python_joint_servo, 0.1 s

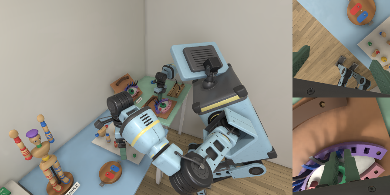R joints -35 123 68 118 96 -80 86, 472 -278 797, 1 -1 -100, -48 -88 0, 12. L joints 150 64 -86 91 -79 114 -130, 501 427 997, 1 0 -100, 34 -94 0, 110. Torso joints 264. Base. Camera 299 818 1492, 22 -82 -53, -97 -26 -1
right.servo_j([-0.615, 2.142, 1.183, 2.052, 1.670, -1.399, 1.509])
right.gripper.move(0.012)
left.servo_j([2.610, 1.121, -1.503, 1.592, -1.376, 1.995, -2.277])
left.gripper.move(0.110)
torso.move(0.264)
base.move(0.000, 0.000, 0.000)

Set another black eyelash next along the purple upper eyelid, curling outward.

right.servo_j([-0.529, 2.135, 1.207, 2.049, 1.754, -1.471, 1.491])
